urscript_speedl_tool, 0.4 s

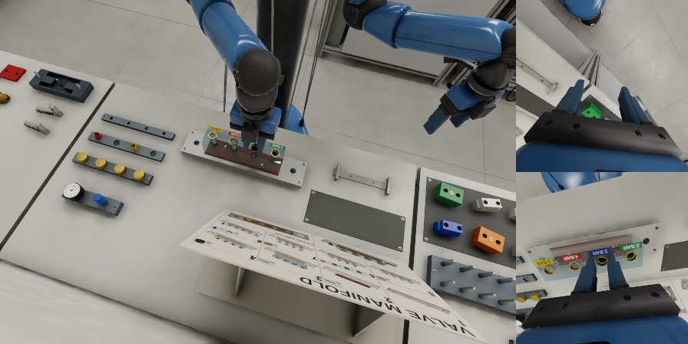R 11 590 362, 0 100 0, 95 0 -30, 23. L 461 568 414, 0 100 0, 95 0 30, 64. Base. Camera 1534, 3 90 44, 100 -3 0

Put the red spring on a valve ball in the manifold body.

speedl(in_tool([-0.001, -0.005, -0.018, 0.00, 0.00, 0.00]), a=5) # right
rq_move(192) # right
speedl(in_tool([0.000, 0.000, 0.000, 0.00, 0.00, 0.00]), a=5) # left
rq_move(82) # left
set_base([0.000, 0.000, 0.000])
